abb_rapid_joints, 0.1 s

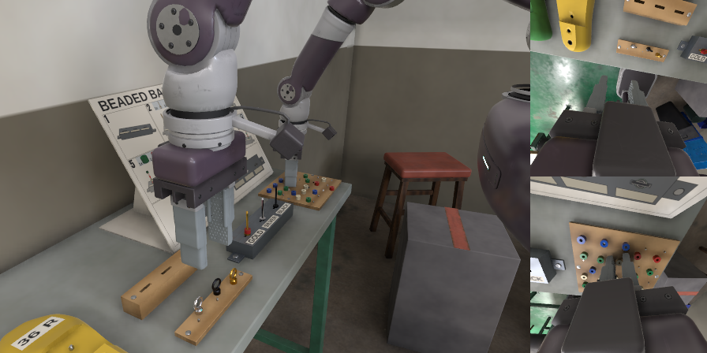R joints 4 52 32 64 0 31 -24, 521 -218 23, 0 0 -100, 34 -94 0, 16. L joints 13 20 31 100 0 28 -13, 416 269 159, 1 0 -100, 0 -100 0, 40. Torso joints 759. Base. Camera 206 540 389, 42 -82 -40, -89 -46 1
T_ROB_R: MoveAbsJ [3.6,52.2,32.5,63.6,0.0,31.3,-23.7], vmax, fine, tool0;
T_ROB_R: g_MoveTo 15.8;
T_ROB_L: MoveAbsJ [12.7,20.3,30.6,100.4,0.0,27.9,-12.7], vmax, fine, tool0;
T_ROB_L: g_MoveTo 39.9;
Set_torso [759.0];
Set_base [0.0,0.0,0.0];

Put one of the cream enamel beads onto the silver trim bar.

T_ROB_R: MoveAbsJ [3.7,52.1,32.5,63.8,0.0,31.3,-23.7], vmax, fine, tool0;
T_ROB_R: g_MoveTo 0.0;
